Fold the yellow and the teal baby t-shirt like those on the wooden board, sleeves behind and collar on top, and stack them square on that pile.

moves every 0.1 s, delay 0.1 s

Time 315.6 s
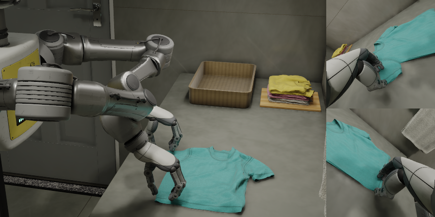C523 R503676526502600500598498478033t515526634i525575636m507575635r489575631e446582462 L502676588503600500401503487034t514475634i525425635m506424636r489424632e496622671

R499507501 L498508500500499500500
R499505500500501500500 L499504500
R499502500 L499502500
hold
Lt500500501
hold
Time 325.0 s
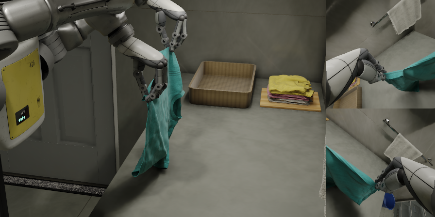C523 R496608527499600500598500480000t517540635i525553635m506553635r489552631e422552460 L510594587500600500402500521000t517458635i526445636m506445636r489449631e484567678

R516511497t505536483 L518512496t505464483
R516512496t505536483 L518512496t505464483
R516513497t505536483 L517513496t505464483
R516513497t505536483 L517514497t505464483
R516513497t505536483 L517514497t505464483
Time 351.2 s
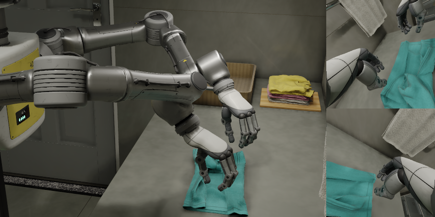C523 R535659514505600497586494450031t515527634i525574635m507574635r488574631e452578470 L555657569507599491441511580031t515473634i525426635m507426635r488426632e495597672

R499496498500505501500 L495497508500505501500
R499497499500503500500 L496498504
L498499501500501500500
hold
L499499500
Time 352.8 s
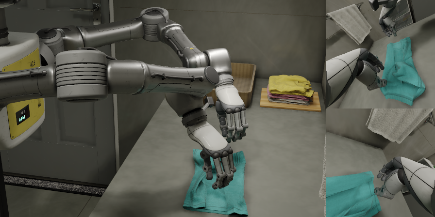C523 R536660517503600497559496419031t515527634i525574635m507574635r488574631e461580482 L550659578504599488469512594031t515473634i525426635m507426635r488426632e493598680

R501508504500516500500 L495508507499512500500
R501508503500516500500 L495508506500512500500
R500509503500515500500 L495509505500512500500
R500510503500515500500 L496510504499511500500
R500511502500513500500 L496510503499510500500
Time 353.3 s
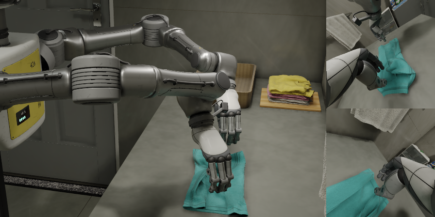C523 R537665519501600496531496405031t515527634i525574635m507574635r488574631e467586492 L548664582501599486493514599031t515473634i525426635m507426635r488426632e493606681

R500511502501511500500 L496512503500508500500
R500513501501508500500 L496515503501506500500
R499516501500506500500 L497516502501505500500
R499517501500505500500 L497517501500504500500e502510495
R500515501500505500500 L498516501500503500500e501509496
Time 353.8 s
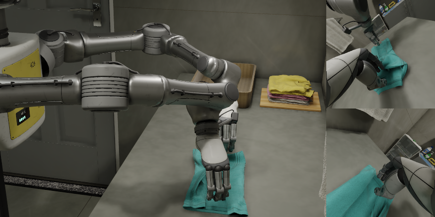C523 R537672520501600497515497401031t515527634i525574635m507574635r488574631e470592496 L546671583499599486505514599031t515473634i525426635m507426635r488426632e493611680

R499511500500504500500 L498511500
R499507500 L498507500500501500500
R499503499501501500500 L498504500
hold
R499501499500500500500
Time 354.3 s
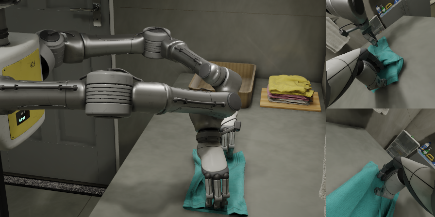C523 R538677521500600498509498400031t515527634i525574635m507574635r488574631e471596498 L546677584499599486508514599030t515472634i525426635m507426635r488426632e494614679

R499501500t500501501
Rt500501500m500499500r500499500
R500501499500498500500t500505499i499498500m500498499r500495500 L497501499500499500500
R502501499500497500500t500507498i499496499m500497499r500494500 L495501500500498500500
R503501499500495500500t500505499i500498500 L493501500500495500500
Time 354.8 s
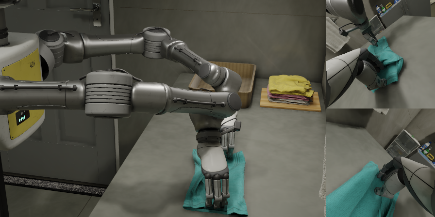C523 R538677521500600498511498401027t515530634i525573635m507572635r489571631e471596498 L545677584499599486507514599030t515472634i525426635m507426635r488426632e493614679

R505501500499494499500t500502500m500499500 L491501501500493500500
R506500500499492499500t499499501 L489501502500492500500
R507500500500491500500 L487501501500492500500
R508500500500491500500r500499500 L486501501500491500500t500502501
R508501501500491500500 L486501500500490500500
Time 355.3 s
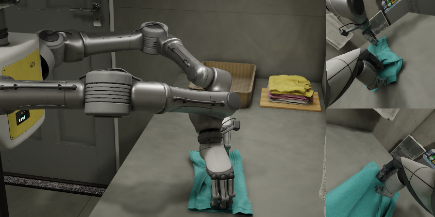C523 R541677521500600497522497402023t516533633i525572635m507571635r489568631e471595498 L542677584501599486496514599029t515471634i525426635m507426635r488426632e491610684

R508501501500490500500t500498500 L487501500500490500500t499503501e496489507
R508500501500490499500r500499500 L487502500500491500500e497490505
R508501502500491499500 L487502499499491500500e497493505
R508501503500491499500m500500501 L486502499499491500500e497497505
R508500503500491500500 L485502499500491501500e497502505
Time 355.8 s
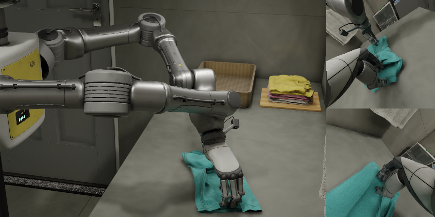C523 R546677522501600498539498408024t515531633i525572635m507571635r489567631e471595498 L535677585504599487477514596030t515472635i525426635m507426635r488426632e488603690

R507500503500490500500 L485502497499491501500t499503500e497508505
R507501503500490499500 L486502497499490500500e496513508
R508500503500491499500 L486502497499490500500
R508500504500491500500t500499501 L486502497500491500500
R507501505500491500500 L487502497500491500500
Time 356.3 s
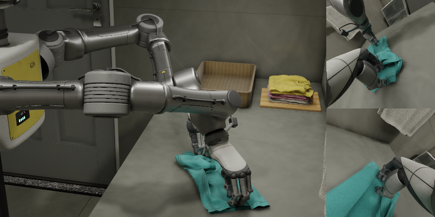C523 R551677524501600498555498416024t515531633i525572635m507571635r489566631e471595497 L529677584506599488461514591030t515472634i525426635m507426635r488426632e486609693

R506501505500491499500 L487502496499491500500
R506501505500490499500 L487502495499491500500
R507501505500490499500m500499500 L487502495499490500500
R507501505500491500500 L488502495500490500500
R506501506500491500500r500499500 L488502494500491501500
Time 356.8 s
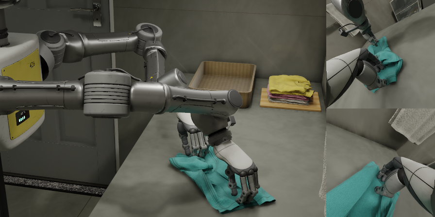C523 R554677527502600498567497426025t515531634i525572635m507571635r489566631e471596497 L523677582508599488448514584030t515472634i525426635m507426635r488426632e485616694

R506501506500491499500 L488502494499491500500
R506501506500491499500 L488502494499490500500
R506501507500491499500 L489502494500490500500
R505501507500490500500 L489502493500491500500
R504501506500491500500 L490502493500491500500
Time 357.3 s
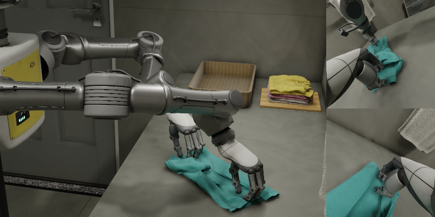C523 R558677530502600498578497438024t515531634i525572635m507570635r489566631e471596497 L518677580509599490434514574030t515472634i525426635m507426635r488426632e486623692

R502501504500495499500 L492501495
hold
hold
hold
R502501503500496500500 L495502497499496500500
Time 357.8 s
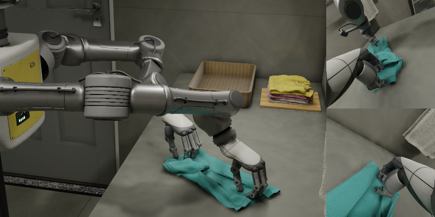C523 R559677532502600498583497445024t515531634i525572635m507570635r489565631e471597497 L516677578510599491429514569030t515472634i525426635m507426635r488426632e487626689

R504501506500492500500 L491502494499492500500
R504501508500491500500 L489502492500491500500
R504501508500491500500 L490502492500490500500e507507483
R504501509501490499500 L490502491500490500500e507508482
R504501509501490499500 L491502491500491500500
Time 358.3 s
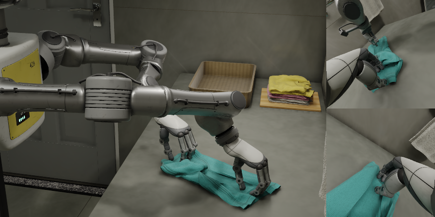C523 R562677536502600499591498459024t515531634i525572635m507570635r489565631e471598497 L512677575512599492418514556030t515472634i525426635m507426635r488426632e490630682

R503501508500491499500 L491502491500491500500t499503500
R502501509500491500500 L491502491500490500500
R502501510500491500500 L491502491500490500500
R502501510500491499500 L492501491500491499500
R502501510500491499500 L492501491500491499500t500499500i500502500m500501500r500502500
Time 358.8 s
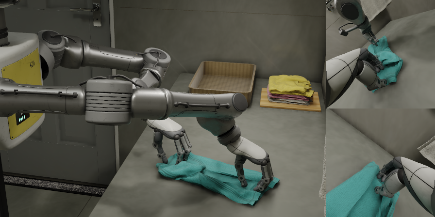C523 R564677541502600499596498473024t515531634i525572635m507570635r489565631e472599497 L508677571512599494411514543031t515473634i525426635m507426635r488426632e492634674

R501501510500490500500 L492502490500491500500t500494499i499504499m500502499r500505500
R501501511501490500500 L493502490500490500500t501490498i499506499m500503499
R501501511501491499500 L494501490500490500500t500492499r500504500
R501501511500491499500 L494500490500491499500t500497500i500502500
R500501510500491500500 L494499490500491499500t499502501r500502500
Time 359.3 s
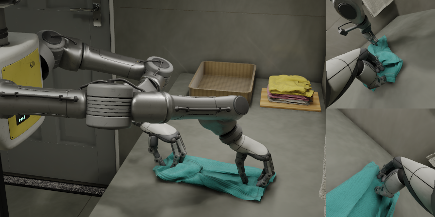C523 R565677546503600500599497490024t515531634i525572635m507570635r489565631e472602497 L505678566513599496405514527017t516463632i524432634m507429634r489431632e494639662

R500501510500492500500 L495499491500492500500t499503501m500501501r500502500e503503479
R499501508500493500500 L496499492500493500500t499504501i500499500r500502500e502503483
R499501507501494499500 L497500495500494500500r500502500e501503487
R499501505501496499500 L498500496500496500500
R499501503500498500500
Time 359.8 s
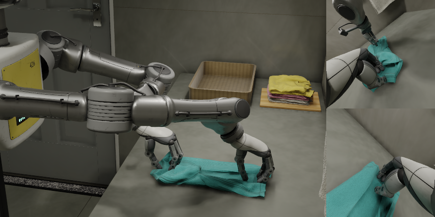C523 R566677550503600500600497503024t515531634i525572635m507570635r489565631e472604498 L503677562514599498402514514020t516466633i524431635m507430635r489434632e496641651

Lt499502501
Lt499502501i501500501
hold
Lr500501500
L499501500i500501500m500501500r500502500
hold
hold
Lt500501500m500501500
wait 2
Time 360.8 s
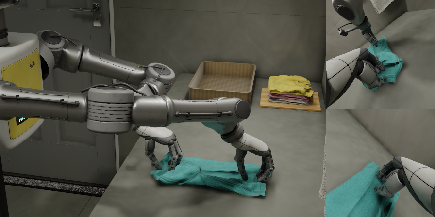C523 R566677551502600500600498504024t515531634i525572635m507570635r489565631e472604498 L503677562514599498402514514019t516466633i525431635m507431635r489436632e496641651

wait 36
R498496500 L499496500
R498490500t500499500i500501500m500502500r500502500 L499490500t499503501i500499500m500499500r500498500
R498483500t499495500i500504501m500506500r500508501 L499484500t499507501i500494500m500494500r500491500
R496477500t499492500i500507501m500509500r500513500 L499480501t498510500i500490500m500490500e506480500
R492477499501500499500i500507500m500508500 L499481502499502500500t499509500i500490500m500491500r500487500e507472506
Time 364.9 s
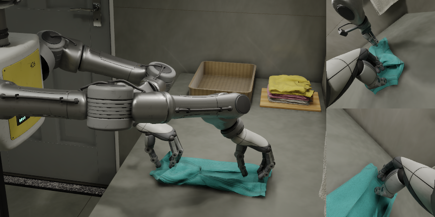C523 R565673551502600500600498504030t515528634i525574635m507573635r489570632e472602497 L503673562514599498402514514027t515471634i525428635m507428635r489431632e496640651

R487480496503501499500r500507500 L500483504498503501500i500494500r500490500e504478513
R480482493503501500500 L501486508497504502500e500487519
R474483491503501500500t500499500r500502500 L503487511497504502500
R469485490503501500500 L503489514497504501500
R466486489503501500500 L503490515498505501500
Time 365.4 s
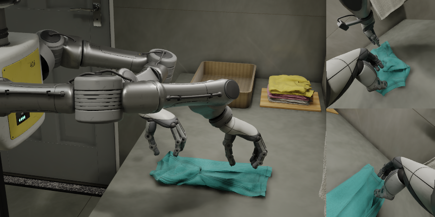C523 R554662547504600505600496502042t514522634i525580635m507580635r488580631e465592485 L504664567511599492403512520042t514478634i525420635m507421635r489419632e497629660

R463489490503500500500 L503492514498505501500
R463492492503500500500 L503494513497504502500
R465495496503501500500e485490481 L503496511497504502500
R467497499503501500500e487491486 L502498510498504501500e492506519
R468499501 L501499508498503501500e493508515
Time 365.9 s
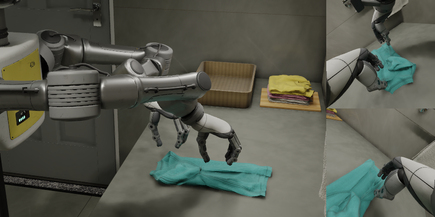C523 R537658544506599510600494500042t514522634i525580635m507580635r488580631e457586474 L506662572508599488404511527042t514478634i525420635m507421635r489419632e495627671

R469500502502501501500 L500500507498503502500
R470500503502501501500 L500499506
R469501504 L500500506499502501500
R468501504501500500500 L501499506498503501500
R468502505502501500500 L500499505498503501500
